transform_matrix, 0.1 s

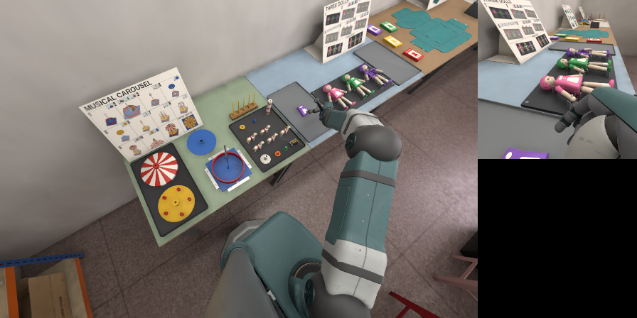R 668 477 872, 5 64 -77, 100 -10 -2, 39, tips 15 10 124, 15 84 126, 6 44 74. Base. Head 53 66. Camera -24 221 1601, 24 33 -91, 80 -60 0
matrix: 0.086 0.995 0.048 0.668 0.762 -0.097 0.640 0.477 0.642 -0.019 -0.767 0.872; gripper: 0.039; thumb: 0.015 0.010 0.124; index: 0.015 0.084 0.126; middle: 0.006 0.044 0.074
base: 0.000 0.000 0.000
head: 0.930 1.151

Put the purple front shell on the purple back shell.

matrix: 0.056 0.998 0.029 0.668 0.760 -0.062 0.647 0.511 0.647 -0.014 -0.762 0.855; gripper: 0.040; thumb: 0.014 0.009 0.124
head: 0.929 1.150
